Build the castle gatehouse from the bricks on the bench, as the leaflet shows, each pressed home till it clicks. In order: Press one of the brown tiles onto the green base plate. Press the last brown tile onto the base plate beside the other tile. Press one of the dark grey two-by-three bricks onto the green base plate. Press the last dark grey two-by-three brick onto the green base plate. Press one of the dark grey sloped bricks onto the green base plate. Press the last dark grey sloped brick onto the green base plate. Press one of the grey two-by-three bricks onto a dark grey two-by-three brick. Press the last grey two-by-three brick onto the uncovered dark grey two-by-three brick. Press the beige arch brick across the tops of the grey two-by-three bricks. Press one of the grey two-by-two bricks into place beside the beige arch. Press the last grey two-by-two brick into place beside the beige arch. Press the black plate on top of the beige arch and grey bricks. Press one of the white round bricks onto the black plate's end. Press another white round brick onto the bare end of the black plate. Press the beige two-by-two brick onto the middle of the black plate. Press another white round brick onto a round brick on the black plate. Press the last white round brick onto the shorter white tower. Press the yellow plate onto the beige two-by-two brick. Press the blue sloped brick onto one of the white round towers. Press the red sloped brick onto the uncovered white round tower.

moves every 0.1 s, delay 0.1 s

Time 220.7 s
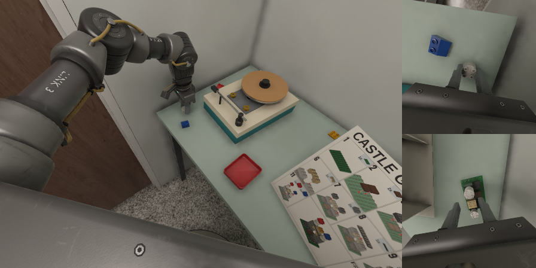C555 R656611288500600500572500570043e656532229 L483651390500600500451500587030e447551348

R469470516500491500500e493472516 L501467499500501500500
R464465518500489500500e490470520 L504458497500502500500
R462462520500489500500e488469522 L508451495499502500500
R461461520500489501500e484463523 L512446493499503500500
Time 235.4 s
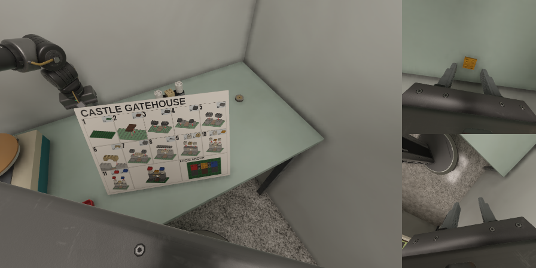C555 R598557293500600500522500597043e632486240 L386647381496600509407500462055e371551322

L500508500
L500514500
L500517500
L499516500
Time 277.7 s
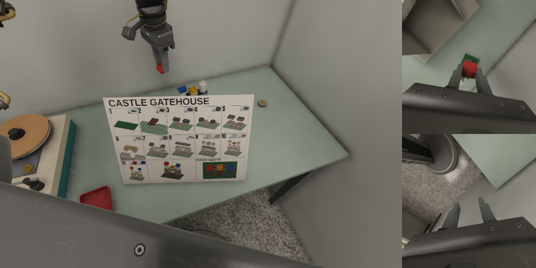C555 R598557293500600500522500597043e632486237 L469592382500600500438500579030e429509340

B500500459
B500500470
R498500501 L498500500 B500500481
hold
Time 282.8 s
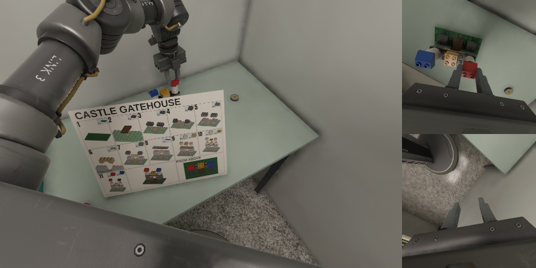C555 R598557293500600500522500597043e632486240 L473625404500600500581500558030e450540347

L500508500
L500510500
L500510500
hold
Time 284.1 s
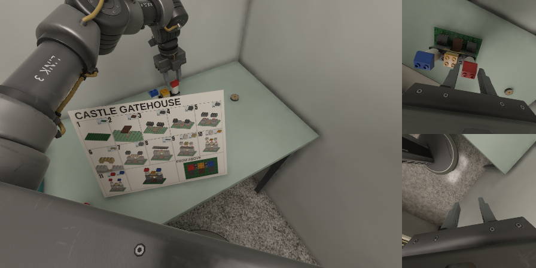C555 R598557293500600500522500597043e632486240 L472626404500600500581500558042e450540347

hold
L500495500
L500489500500500500503
L500478498
L500470495499500500512
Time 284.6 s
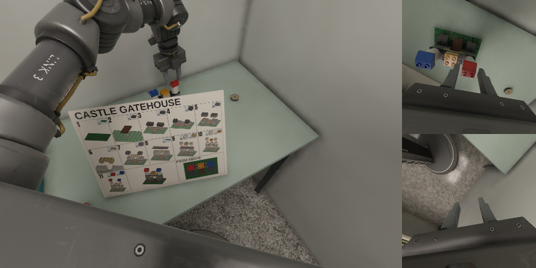C555 R598557293500600500522500597043e632486240 L472623404500600501581500558042e449537347

L502462488
L503459481500500500511
L503458476
L502460475500500500505
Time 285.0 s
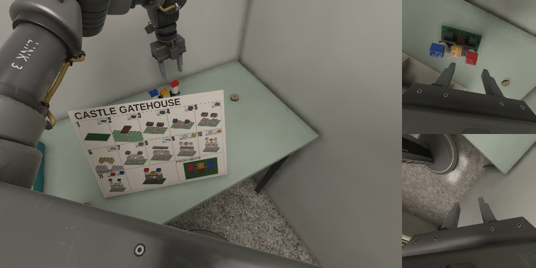C555 R598557293500600500522500597043e632486240 L473609399500600501581500558065e442524345

L502468480
L502478486
L501490493
hold
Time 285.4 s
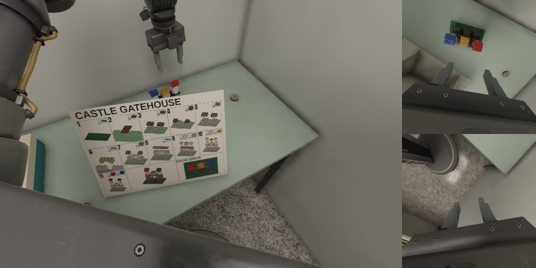C555 R598557293500600500523500597043e632486240 L474597392500600501581500558070e437517343

hold
hold
hold
hold
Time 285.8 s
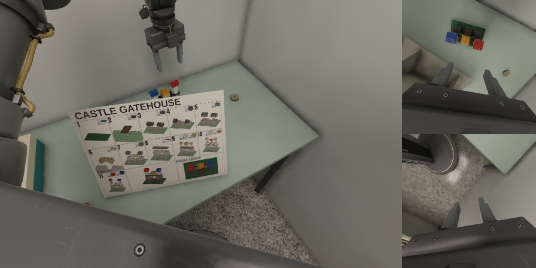C555 R598557293500600500522500597043e632486240 L474597392500600500581500558070e437517343

hold
hold
hold
hold
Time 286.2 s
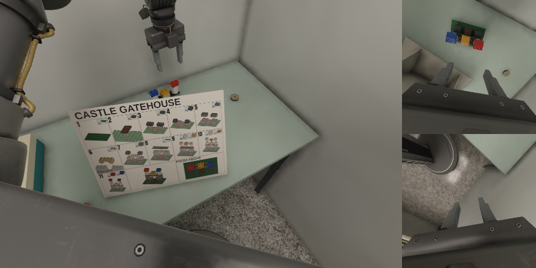C555 R598557293500600500522500597043e632486240 L474597392500600500581500558070e437517343

hold
hold
hold
hold
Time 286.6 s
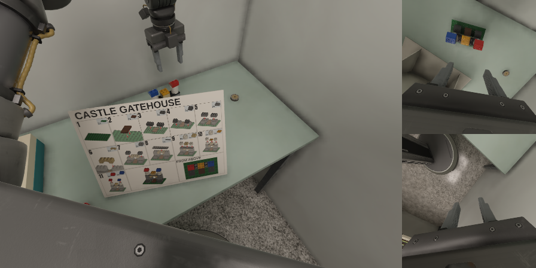C555 R598557293500600500522500597043e632486240 L474597392500600500581500558070e437517343

done
